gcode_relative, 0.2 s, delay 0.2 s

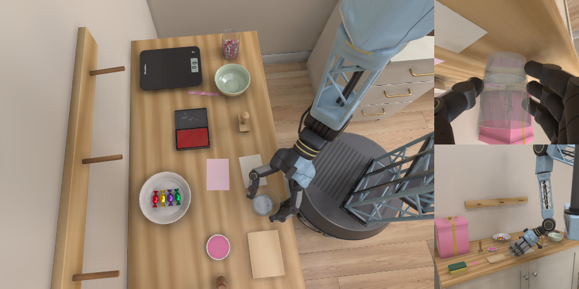R 324 515 50, -5 76 -65, -100 -6 0, 61, tips 0 -45 176, 30 32 178, 0 39 178, -30 36 178. Camera 376 666 777, 21 -25 -94, -77 -63 0

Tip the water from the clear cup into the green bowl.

G91 G1 X0.0 Y-0.5 Z24.3 A0.0 B0.0 C0.0 S46.1
